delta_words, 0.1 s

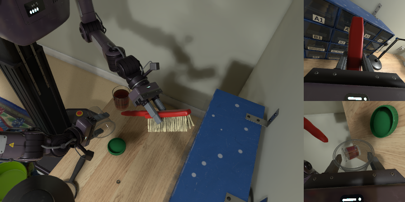R -141 710 467, 55 44 71, -32 90 -30, 72. L 74 572 407, 58 36 -73, -61 -40 -68, 36. Camera 1546, 5 77 64, 100 -7 0

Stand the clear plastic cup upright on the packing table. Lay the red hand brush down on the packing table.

R left 6 up 3 near 5 tipnear 7 tipright 5 close 3 L left 7 down 6 away 14 tipaway 5 ccw 1 tipleft 2 close 10
